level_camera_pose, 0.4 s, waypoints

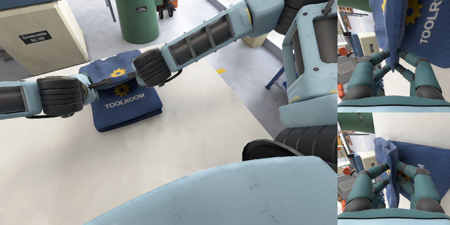R -99 382 400, -29 69 66, 28 72 -63, 3, tips 17 -11 129, 19 8 128, -19 10 129, -19 -10 130. L -273 380 324, -29 69 67, 28 73 -63, 2, tips 19 9 128, 19 -8 129, -19 -9 129, -19 8 128. Base. Camera 541, 0 86 52, 100 0 0
R475595350471569566528572437003t500500500i500500500m500500500r500500500 L432595331471569567528573437002t500500500i500500500m500500500r500500500 B500500500

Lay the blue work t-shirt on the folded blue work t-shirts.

R480607339472572564528570434000t501524486i500468477m500466475r500536474 L437607320472571564529570435000t499479488i500534475m500533476r500467476
